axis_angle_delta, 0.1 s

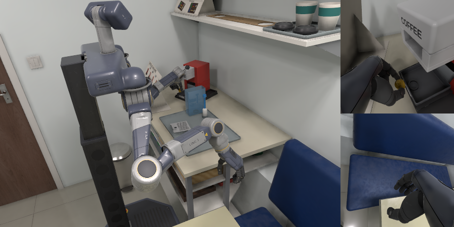R 365 -403 114, -22 11 -97, 79 -56 -25, 44, tips 15 17 124, 21 76 126, 4 77 125, -12 77 122, -27 79 109. L 534 533 98, 37 13 -92, 31 -95 -1, 9, tips 15 -31 124, 16 -65 125, 6 -45 62, -10 -42 56, -22 -42 51. Base. Camera -51 -1045 827, 26 84 -48, 94 -34 -9

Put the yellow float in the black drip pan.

right position: 0.0 0.0 0.0; gripper: 4.5; thumb: 0.0 0.0 0.0; index: 0.0 0.1 0.0; middle: 0.0 0.0 0.0; ring: 0.0 0.0 0.0; little: 0.0 0.0 0.0
left position: 1.6 1.6 -2.4; rotation: -0.12 0.04 0.99 2.9; gripper: 0.0; thumb: 0.1 -1.1 -0.3; index: 0.1 1.2 -0.4; middle: 0.0 0.0 0.0; ring: 0.0 0.0 0.0; little: 0.1 0.0 0.0
base: 0.0 0.0 0.0
